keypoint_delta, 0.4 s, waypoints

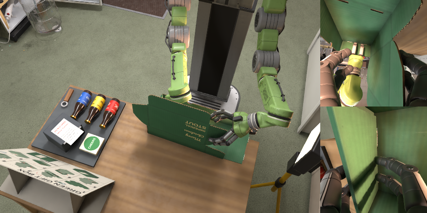R -28 1129 701, -39 91 13, 84 41 -36, 8, tips 19 -15 143, 18 9 142, -18 10 142, -18 -14 143. L 208 1009 571, -78 61 14, -13 6 -99, 84, tips 18 50 147, 18 -50 147, -18 -50 147, -18 50 147. Base. Camera 1910, 0 83 56, 100 1 0

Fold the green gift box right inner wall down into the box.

R500502501508504497494497503t500503500i500496499m500495500r500508498 L500501501500499505499500496t500499500i500500500m500500500r500499500 B500500500
